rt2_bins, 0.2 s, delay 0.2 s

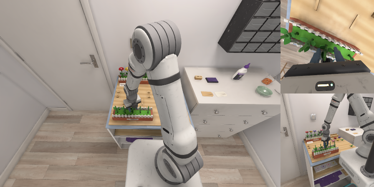R 397 219 117, -1 0 -100, 51 -86 0, 44. Base. Head 2 51. Camera 0 153 793, 63 2 -78, 3 -100 0

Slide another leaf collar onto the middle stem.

0 128 128 129 130 128 128 160 128 128 128 128 128
